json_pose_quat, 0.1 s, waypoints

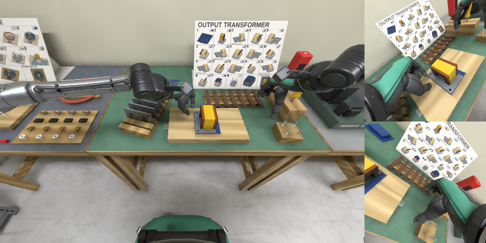R 493 -296 123, 1 0 -100, 100 2 1, 90, tips 15 -6 125, 21 99 125, 4 99 126, -12 100 122, -27 97 106. L 496 -30 98, -1 -30 -95, -88 46 -13, 11, tips 15 -28 124, 15 -65 125, 6 -44 74, -10 -40 66, -21 -39 59. Base. Head 0 42. Camera 147 0 448, 64 0 -77, 0 -100 0
{"right": {"position": [0.493, -0.296, 0.123], "rotation": [0.007, 0.701, 0.713, 0.003], "gripper": 0.090, "thumb": [0.015, -0.006, 0.125], "index": [0.021, 0.099, 0.125], "middle": [0.004, 0.099, 0.126], "ring": [-0.012, 0.100, 0.122], "little": [-0.027, 0.097, 0.106]}, "left": {"position": [0.496, -0.030, 0.098], "rotation": [0.082, 0.503, -0.851, 0.127], "gripper": 0.011, "thumb": [0.015, -0.028, 0.124], "index": [0.015, -0.065, 0.125], "middle": [0.006, -0.044, 0.074], "ring": [-0.010, -0.040, 0.066], "little": [-0.021, -0.039, 0.059]}, "base": [0.000, 0.000, 0.000], "head": [-0.003, 0.733]}

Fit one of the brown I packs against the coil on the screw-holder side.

{"right": {"rotation": [0.008, 0.701, 0.713, 0.001], "gripper": 0.091, "thumb": [0.016, -0.008, 0.124], "ring": [-0.013, 0.100, 0.122], "little": [-0.028, 0.100, 0.105]}, "left": {"position": [0.522, -0.040, 0.106], "rotation": [0.028, 0.409, -0.905, 0.114], "gripper": 0.014, "thumb": [0.015, -0.026, 0.125], "index": [0.014, -0.067, 0.125], "middle": [0.006, -0.043, 0.074]}, "head": [-0.016, 0.729]}
